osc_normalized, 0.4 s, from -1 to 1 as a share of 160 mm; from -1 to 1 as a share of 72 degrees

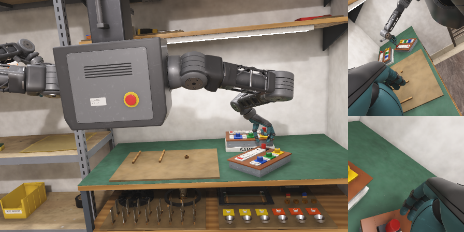R 471 -542 95, -1 0 -100, -4 -100 0, 31, tips 14 23 124, 24 70 126, 6 69 125, -10 40 63. L 262 382 419, 2 1 -100, -18 98 0, 96, tips 15 12 123, 21 -106 124, 4 -106 125, -13 -107 122. Base. Camera -923 -302 538, 97 13 -21, 12 -99 -8

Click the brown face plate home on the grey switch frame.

[-0.176, 0.061, 0.002, 0.002, 0.005, 0.218, 0.58, 0.002, 0.028, 0.001, 0.002, -0.020, -0.002, 0.007, -0.034, 0.000, 0.000, 0.006, 0.010, 0.000, 0.000, 0.000, 0.000, 0.000, 0.000, -1.00, 0.000, 0.000, 0.000, 0.000, 0.000, 0.000, 0.000, 0.000, 0.000, 0.000, 0.000, 0.000, 0.000, 0.000, 0.000]
